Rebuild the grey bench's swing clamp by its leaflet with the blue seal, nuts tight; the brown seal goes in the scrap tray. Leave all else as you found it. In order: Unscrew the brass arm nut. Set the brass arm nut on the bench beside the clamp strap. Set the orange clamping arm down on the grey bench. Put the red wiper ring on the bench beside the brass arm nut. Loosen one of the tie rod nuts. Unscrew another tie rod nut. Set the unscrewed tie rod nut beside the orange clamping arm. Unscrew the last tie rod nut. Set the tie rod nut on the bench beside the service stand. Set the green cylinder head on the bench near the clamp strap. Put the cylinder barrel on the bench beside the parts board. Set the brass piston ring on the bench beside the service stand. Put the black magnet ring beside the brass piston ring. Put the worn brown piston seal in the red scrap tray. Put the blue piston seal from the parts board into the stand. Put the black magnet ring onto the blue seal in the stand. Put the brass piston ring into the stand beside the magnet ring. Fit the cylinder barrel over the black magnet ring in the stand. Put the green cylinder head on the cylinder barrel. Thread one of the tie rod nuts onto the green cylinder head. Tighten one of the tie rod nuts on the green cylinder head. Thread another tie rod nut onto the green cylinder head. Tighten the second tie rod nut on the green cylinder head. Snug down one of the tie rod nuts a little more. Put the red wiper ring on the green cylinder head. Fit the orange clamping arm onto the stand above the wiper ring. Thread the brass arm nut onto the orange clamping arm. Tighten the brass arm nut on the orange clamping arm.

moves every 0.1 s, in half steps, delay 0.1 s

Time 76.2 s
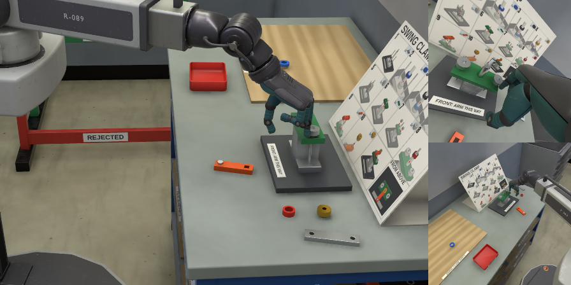C530 R542667558500600500598500482037t515508622i514583623m506537587r491531578l482532570e491617567

R523502510
R514500520
R505500525i501500500
R499500526
R498500524500500500500i502495501
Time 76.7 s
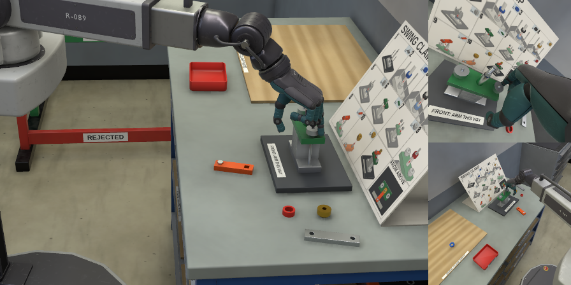C530 R546667561500600500598500482041t515508622i514592621m506537587r491531578l482532570e494617570

R493500523i502492502
R487500518i502490502
R482500508i501489502
R479502500i500489501
R479502490i499491501
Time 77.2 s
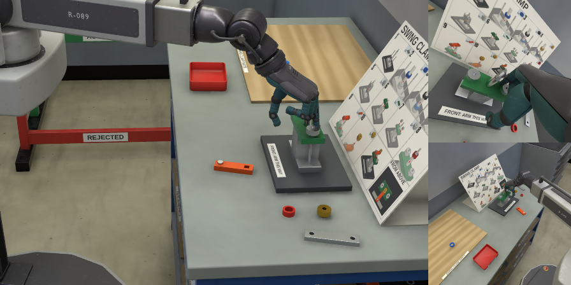C530 R543667567500600500598500482040t515508622i517589623m506537587r491531578l482532570e490617575

R482500482
R485502474
R492502469
R502502470i496503499
R511500472i497505499
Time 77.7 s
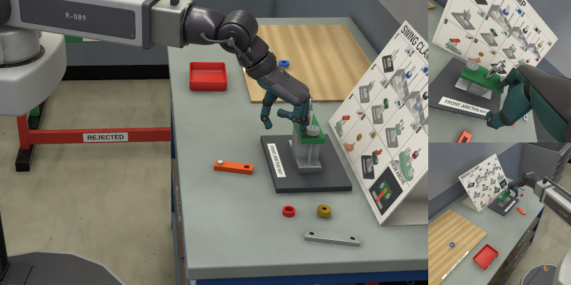C530 R539667563500600500598500482035t515508622i517579623m506537587r491531578l482532570e488617571

R518500476i497508499
R524500484i499509499
R525502498
R522502511i501503500
R513500519
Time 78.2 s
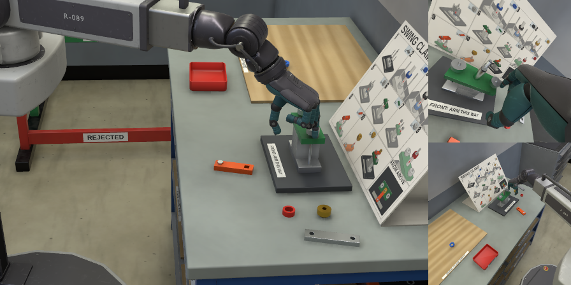C530 R544667558500600500598500482038t515508622i514587622m506537587r491531578l482532570e493617567

R505500525
R500500524i502497501
R498500524i502494501
R492500522i502492502
R486502520i501490502
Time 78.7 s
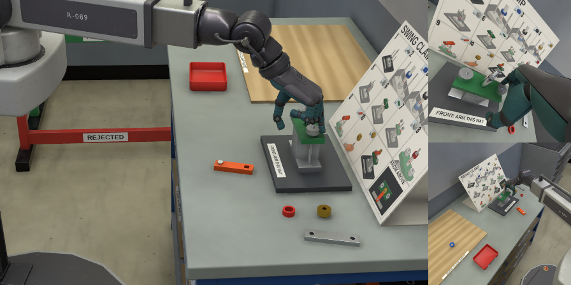C530 R546667565500600500598500482042t515508622i515593621m506537587r491531578l482532570e493617573

R481502510i501489502
R479500500i500490501
R479500490i499492501
R482500482
R487502473
